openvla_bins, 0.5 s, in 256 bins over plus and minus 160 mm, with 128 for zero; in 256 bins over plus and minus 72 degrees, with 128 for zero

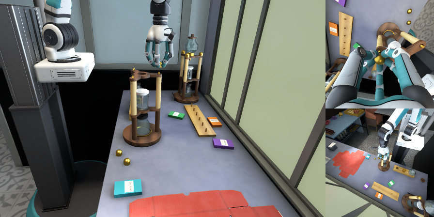R -16 -189 787, -4 90 44, -89 -23 39, 21, tips 0 -19 146, 18 -6 146, 11 15 146, -11 14 146, -18 -6 146. Base. Camera 531, 4 -90 -43

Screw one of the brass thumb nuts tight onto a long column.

128 136 131 128 128 128 11 128 128 128 128 128 128 128 128 128 128 128 128 128 128 128 128 128 128
